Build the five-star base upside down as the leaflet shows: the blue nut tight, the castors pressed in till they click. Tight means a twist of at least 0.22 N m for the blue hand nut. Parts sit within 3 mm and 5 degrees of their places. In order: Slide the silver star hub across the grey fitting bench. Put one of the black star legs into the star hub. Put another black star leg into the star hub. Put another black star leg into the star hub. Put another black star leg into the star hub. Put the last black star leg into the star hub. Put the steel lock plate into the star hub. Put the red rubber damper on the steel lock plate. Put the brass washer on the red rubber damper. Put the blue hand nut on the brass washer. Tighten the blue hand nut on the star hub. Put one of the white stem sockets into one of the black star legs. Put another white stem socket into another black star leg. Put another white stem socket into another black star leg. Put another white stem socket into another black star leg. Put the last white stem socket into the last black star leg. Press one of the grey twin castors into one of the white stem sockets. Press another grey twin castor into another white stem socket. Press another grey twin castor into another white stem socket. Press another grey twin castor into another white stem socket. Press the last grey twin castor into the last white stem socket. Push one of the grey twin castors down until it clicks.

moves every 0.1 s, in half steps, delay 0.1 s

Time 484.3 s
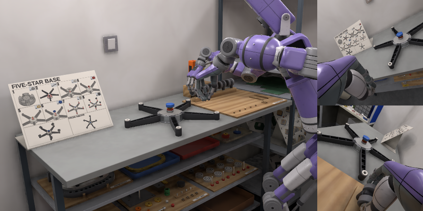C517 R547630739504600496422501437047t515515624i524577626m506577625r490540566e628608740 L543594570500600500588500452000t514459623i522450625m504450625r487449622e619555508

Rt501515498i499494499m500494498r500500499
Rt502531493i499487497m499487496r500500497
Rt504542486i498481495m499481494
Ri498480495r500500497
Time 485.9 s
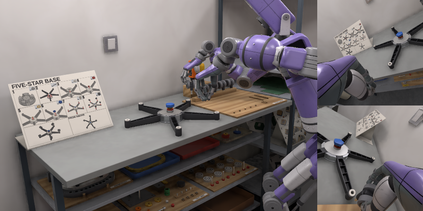C517 R539616726500600500402500483043t515517624i524575625m505576625r490542556e619614731 L543594570500600500588500452000t514459623i522450625m504450625r487449622e619555508

R496502490501514498500e473520456
R498500495
hold
hold
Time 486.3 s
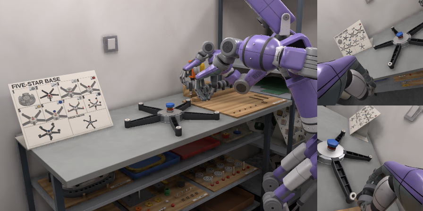C517 R538617724500600500400500492043t515517624i524575625m505576625r490542556e613620721 L543594570500600500588500452000t514459623i522450625m504450625r487449622e619555508

hold
B499501500
B498503499
B497507497
B495512495
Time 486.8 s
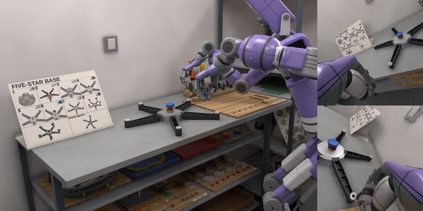C517 R538617724501600500400501491043t515517624i524575625m505576625r490542556e613620720 L543594570500600500588500452000t514459623i522450625m504450625r487449622e620555508

B493517493
R501498498502500501500 B491520492
B490524491
B489527490
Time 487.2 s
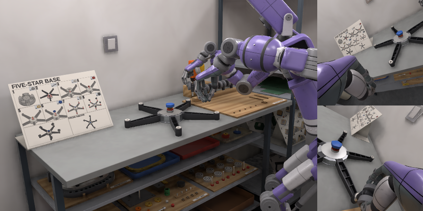C517 R541617719500600500400500493043t515517624i524575625m505576625r490542556e616620714 L543594565500600500587500450000t514459623i522450625m504450625r487449622e618555502

B487530488
B486532487
B485534486
R500500500 B484537486
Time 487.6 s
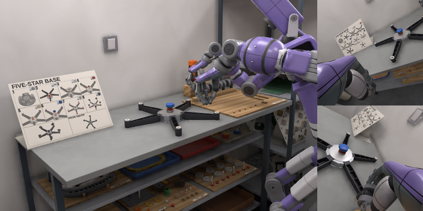C517 R546617710500600500400500496043t515517624i524575625m505576625r490542556e621620703 L543594556500600500585500447000t514459623i522450625m504450625r487449622e616555490

B484539485
B484539485
B484540484
B483541484
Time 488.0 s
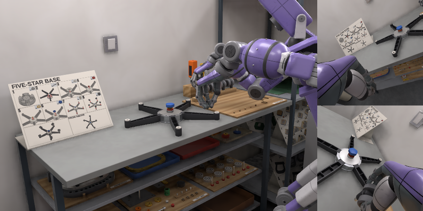C517 R552617697500600500400500501043t515517624i524575625m505576625r490542556e626620687 L542594543500600500583500444000t514459623i522450625m504450625r487449622e612555475

B483540484
B483538485
B483539485
B484537485
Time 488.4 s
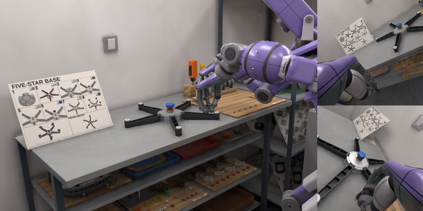C517 R558617684500600500400500505043t515517624i524575625m505576625r490542556e631620670 L541594531500600500580500440000t514459623i522450625m504450625r487449622e608555459

B485535486
B487532487
B488529489
B489527489
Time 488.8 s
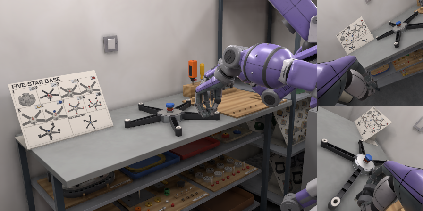C517 R562617672500600500400500509043t515517624i524575625m505576625r490542556e635620656 L539594519500600500577500437000t514459623i522450625m504450625r487449622e603555445

B490523491
B491520492
B493516494
Rt503541485m501480493r500501500 B495511495
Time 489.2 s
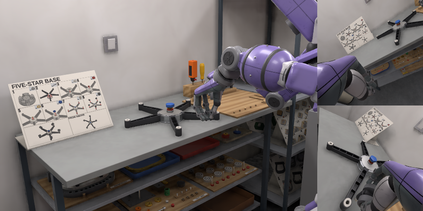C517 R565617664500600500401500512043t515517624i524575625m505576625r490542556e638620645 L538594512500600500576500435000t514459623i522450625m504450625r487449622e600555436

B497508497
hold
hold
hold
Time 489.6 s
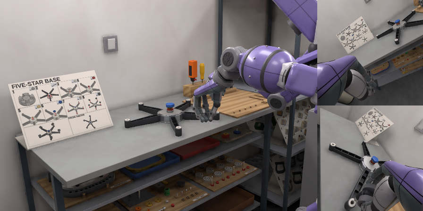C517 R566617661500600500401500513043t514517624i525575625m508576625r490543556e638620642 L537594509500600500575500434000t514459623i522450625m504450625r487449622e598555433

hold
hold
hold
R500502500
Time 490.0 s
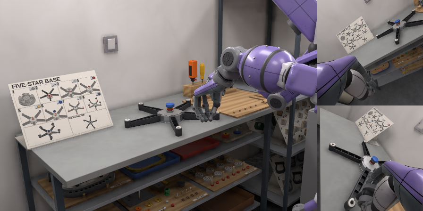C517 R566617661500600500401500513043t514517624i525575625m508576625r490543556e638620642 L537594510500600500575500434000t514459623i522450625m504450625r487449622e598555433

R500506500
R501510498502502501500t506541486m498480494
R503512499
R503512499500502500500
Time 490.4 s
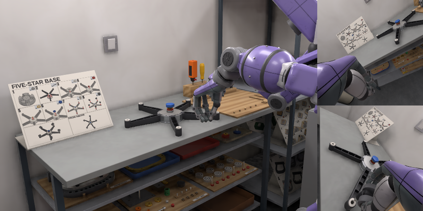C517 R566618661500600501401500514043t514517624i525575625m508576625r490543556e639621641 L537594510500600500575500434000t514459623i522450625m504450625r487449622e598555433

R500510500500502500500
R501510498502502501500
R501512498502502501500
R503512499
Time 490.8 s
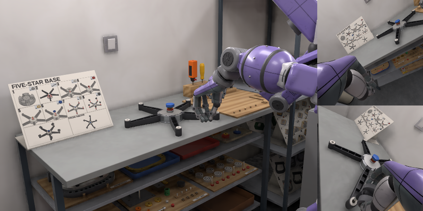C517 R566620661500600501401500515043t515517624i524575625m507576625r490543556e640622640 L537594510500600500575500434000t514459623i522450625m504450625r487449622e598555433

R500510500
R500510500
R500512500
R500512500
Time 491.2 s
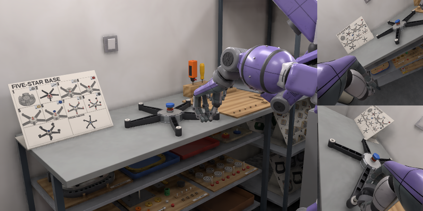C517 R566623661500600502401500515043t515517624i524575625m507576625r490543556e642623640 L537594510500600500575500434000t514459623i522450625m504450625r487449622e598555433

R500512500
R500512500
R500512500
R500512500
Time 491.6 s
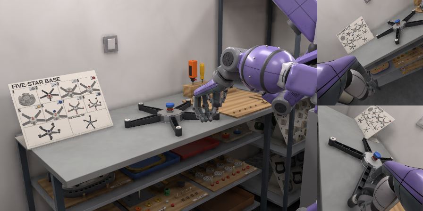C517 R566625661500600502401500515043t515517624i524575625m507576625r490543556e643625639 L537594510500600500575500434000t514459623i522450625m504450625r487449622e598555433

R500512500
R500510500
hold
hold
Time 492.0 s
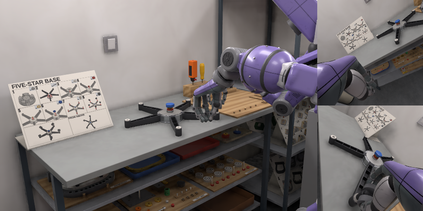C517 R566628661500600502401500515043t515517624i524575625m507576625r490543556e644626638 L537594510500600500575500434000t514459623i522450625m504450625r487449622e598555433

hold
R500504500
R500508500
R500510500
R501512498
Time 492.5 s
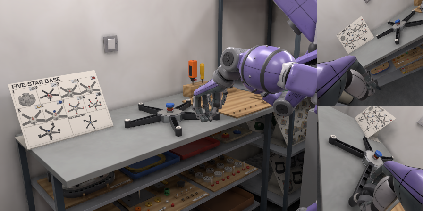C517 R566628661499600502401499515043t515517624i524575625m507576625r490543556e644626638 L537594510500600500575500434000t514459623i522450625m504450625r487449622e598555433

Rt505542485i497478495
hold
R500504500
R500500500
R500496500
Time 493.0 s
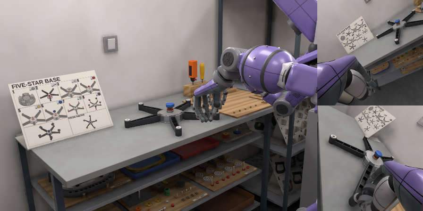C517 R566628661500600502401499515043t515517624i524575626m507576625r490543556e644626638 L537594510500600500575500434000t514459623i522450625m504450625r487449622e598555433

R501494498
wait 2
R500496500
hold
R500496500
